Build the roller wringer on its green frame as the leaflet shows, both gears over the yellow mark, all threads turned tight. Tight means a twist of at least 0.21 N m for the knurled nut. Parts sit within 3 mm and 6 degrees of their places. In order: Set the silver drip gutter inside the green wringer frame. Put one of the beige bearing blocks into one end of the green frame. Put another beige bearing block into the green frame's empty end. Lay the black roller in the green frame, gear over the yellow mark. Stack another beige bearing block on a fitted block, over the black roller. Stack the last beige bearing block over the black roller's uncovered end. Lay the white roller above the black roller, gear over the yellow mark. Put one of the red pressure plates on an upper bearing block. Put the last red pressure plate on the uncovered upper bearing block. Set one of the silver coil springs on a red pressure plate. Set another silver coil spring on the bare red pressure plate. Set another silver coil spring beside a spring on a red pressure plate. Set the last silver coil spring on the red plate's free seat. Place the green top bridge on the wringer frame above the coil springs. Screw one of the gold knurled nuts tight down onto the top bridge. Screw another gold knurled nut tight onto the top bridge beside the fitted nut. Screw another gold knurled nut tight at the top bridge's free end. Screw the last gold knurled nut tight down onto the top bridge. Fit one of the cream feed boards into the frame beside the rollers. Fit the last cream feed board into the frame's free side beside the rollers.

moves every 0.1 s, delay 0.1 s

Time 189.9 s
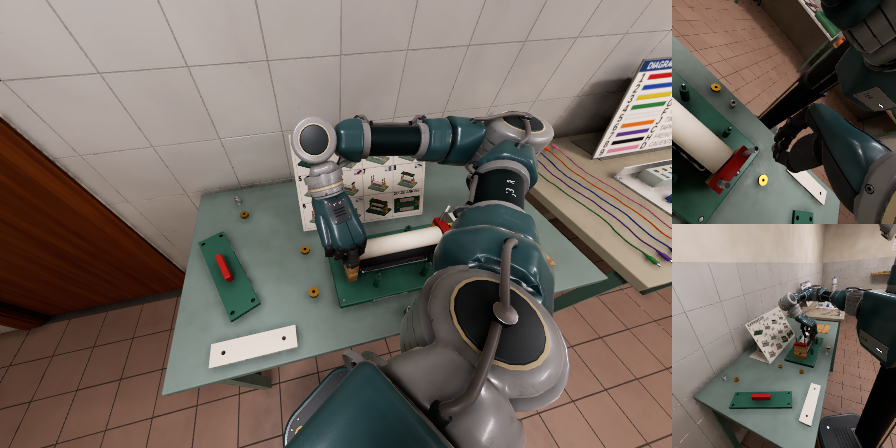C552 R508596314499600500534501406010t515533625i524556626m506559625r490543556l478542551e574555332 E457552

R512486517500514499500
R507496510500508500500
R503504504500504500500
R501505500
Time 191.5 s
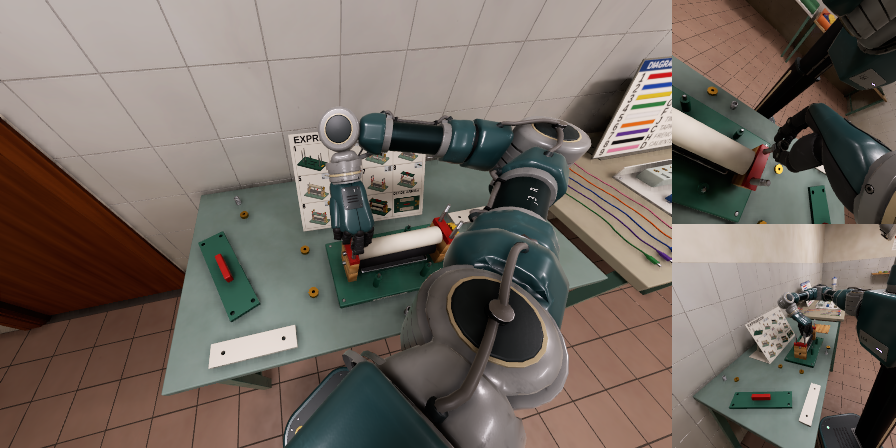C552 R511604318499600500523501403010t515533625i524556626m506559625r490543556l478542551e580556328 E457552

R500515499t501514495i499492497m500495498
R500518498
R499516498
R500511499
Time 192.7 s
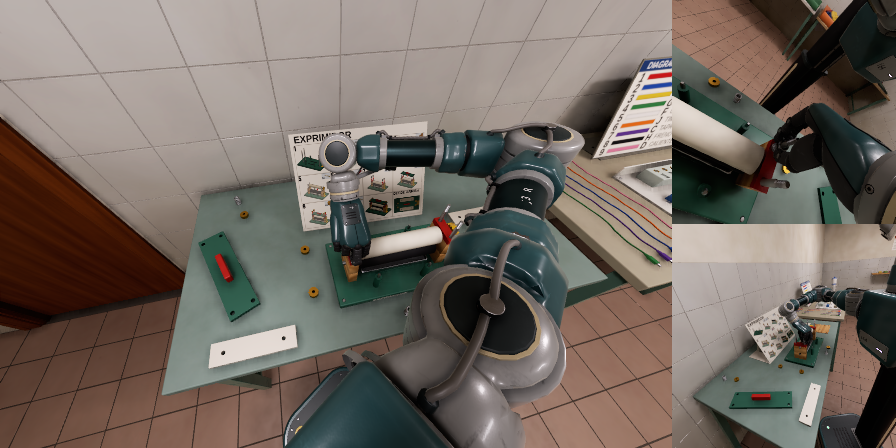C552 R511614318499600500523501403010t514533624i524556626m506560625r490543556l478542551e580558328 E457552

R500499499t500499500i500501500m500501500
R500498499t500499500i500501500
R500497499t500498500i500502500m500502500
R500492498t500498500i500502500m500503500
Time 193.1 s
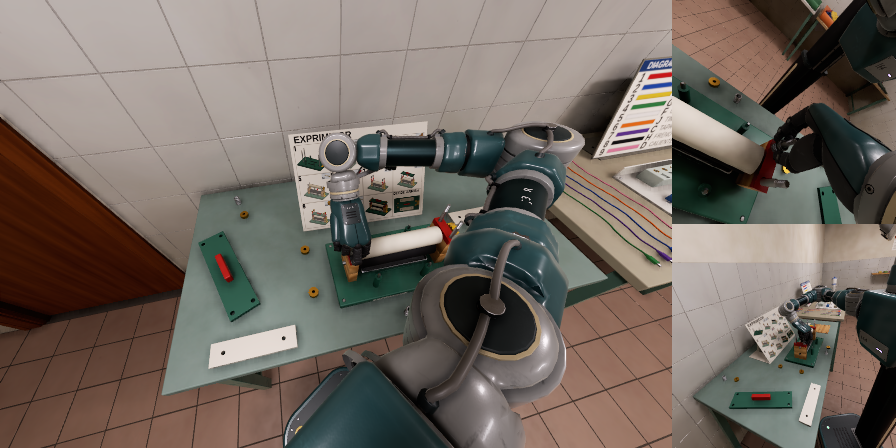C552 R511613318499600500523501403013t514531625i525558626m506561625r490543556l478542551e580558328 E457552

R500484498t500495500i500508500m500506500r500499501l500499501
R500470498t501490499i499514499m500511500r500499502
R504463497500502500500t501490499i499515499m500511500r500498506l501498505
R519477492500512500500m500507500r500499504l501499504
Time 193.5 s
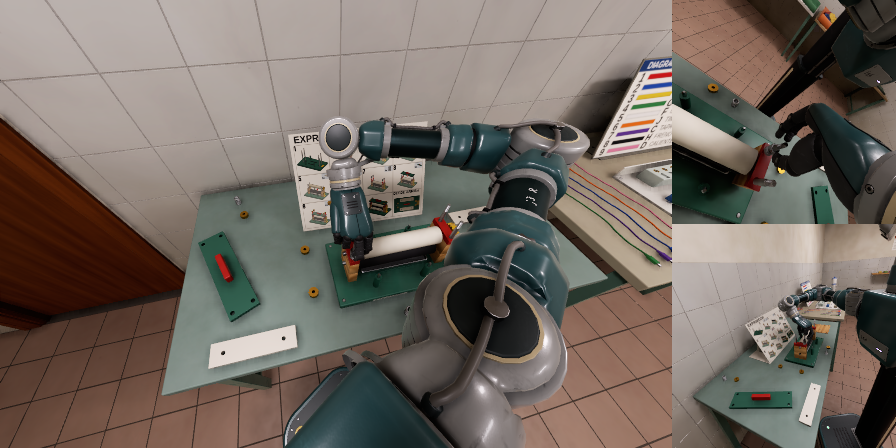C552 R512602318499600501522501402033t514523624i524570625m506571625r490542558l478540553e582556327 E457552

R534500486500522500500r500497504l501498504
R541522479500526500500i500501500r500499505l500499504
R539537473500524500500l500500504e546498439
R536543471500520500500e536500440
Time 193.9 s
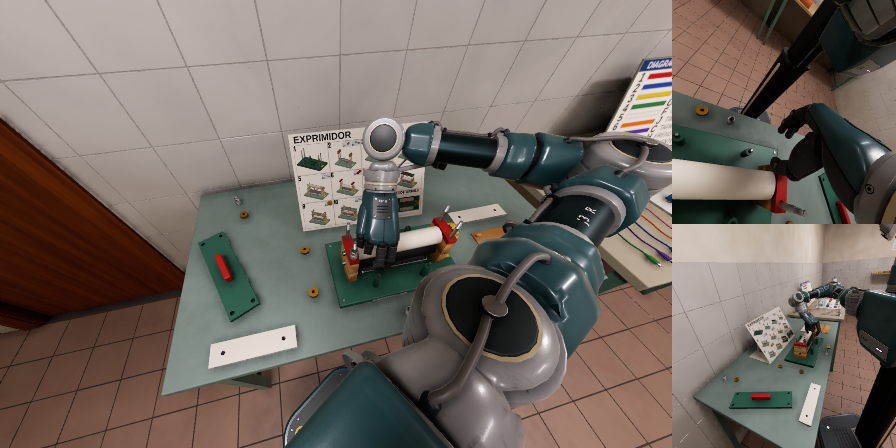C552 R529611309499600501484501401040t515519624i524574625m506574625r490540565l478539559e600553306 E457552

R534543471500516500500e528495443
R533540472500512500500r500500501e519490450
R529536475500510500500
R522531481500508500500
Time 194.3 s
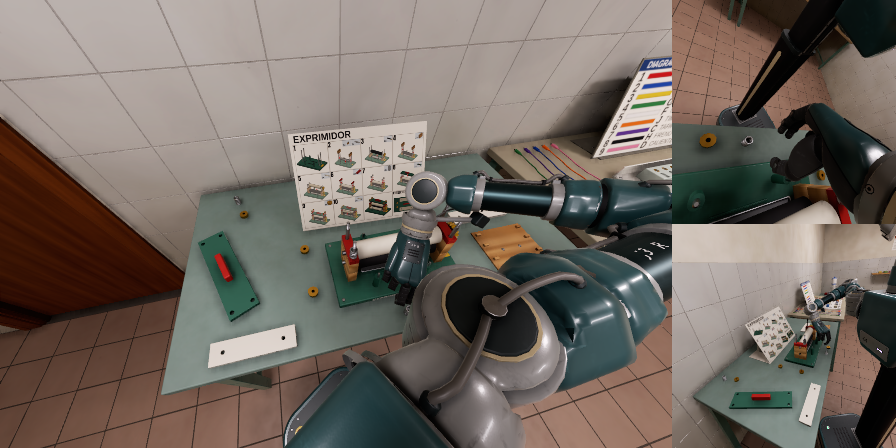C552 R542627299499600501468500405040t515519624i524574625m506574625r490540566l478539560e610550284 E457552

R515526487500505500500
R508519493
R503512497500501499500
R500506500
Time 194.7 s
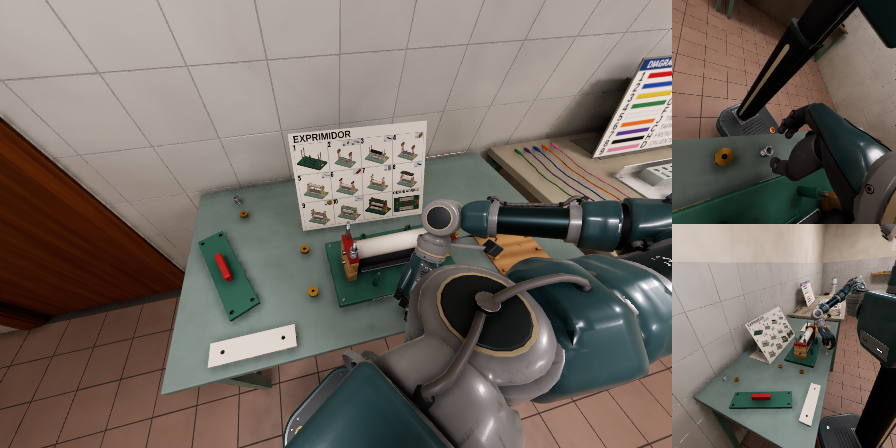C552 R547635296499600501463501407040t515519624i524574625m506574625r490540566l478539560e611548281 E457552

hold
hold
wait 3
R497499501
hold
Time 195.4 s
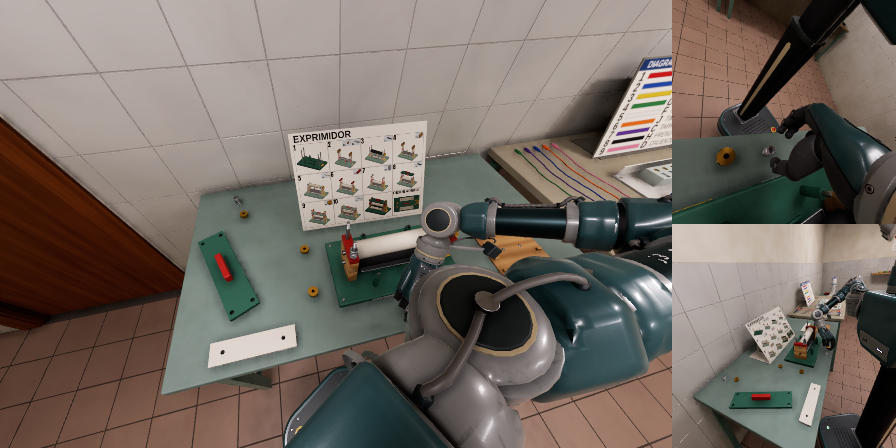C552 R546636296500600501463501407040t515519624i524574625m506574625r490540566l478539560e610548282 E457552

hold
hold
R500510499t500502500i500498500m500498500
R500519499t500504500i500496500m500495500e498505510
